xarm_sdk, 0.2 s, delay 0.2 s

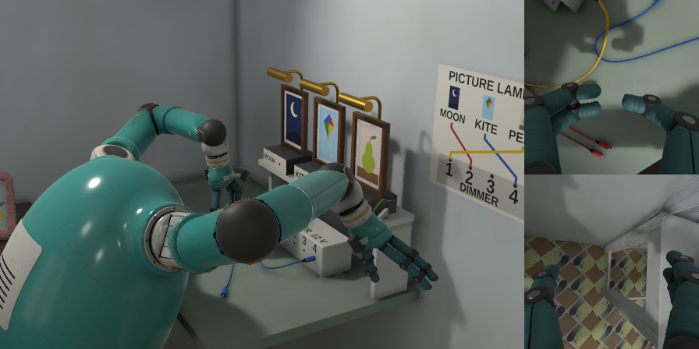R 422 -452 194, 47 -31 -83, 6 -93 38, 126, tips 0 -75 146, 12 74 147, -12 74 147. L 387 176 102, 15 -3 -99, -83 -55 -11, 22, tips 0 20 129, 12 -19 131, -12 -19 131. Base. Camera -393 -1298 822, 48 81 -34, 86 -52 0
right.set_servo_cartesian([422.1, -451.8, 193.7, 155.6, -24.7, 14.2])
right.set_gripper_position(850)
right.move_thumb(0.0, -74.9, 145.6)
right.move_index(11.5, 73.7, 146.7)
right.move_middle(-11.5, 73.7, 146.7)
left.set_servo_cartesian([386.7, 175.9, 102.2, -173.7, -6.2, -57.4])
left.set_gripper_position(151)
left.move_thumb(0.0, 20.1, 129.3)
left.move_index(11.5, -19.4, 130.5)
left.move_middle(-11.5, -19.4, 130.8)
base.move(0.0, 0.0, 0.0)

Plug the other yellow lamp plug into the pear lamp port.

right.set_servo_cartesian([422.2, -451.7, 193.4, 155.6, -24.7, 14.2])
left.set_servo_cartesian([392.9, 212.9, 102.2, -173.4, -2.0, -83.5])
left.set_gripper_position(153)
left.move_thumb(0.0, 20.7, 129.3)
left.move_index(11.5, -20.4, 130.4)
left.move_middle(-11.5, -19.7, 130.9)
base.move(0.1, 0.0, 0.0)
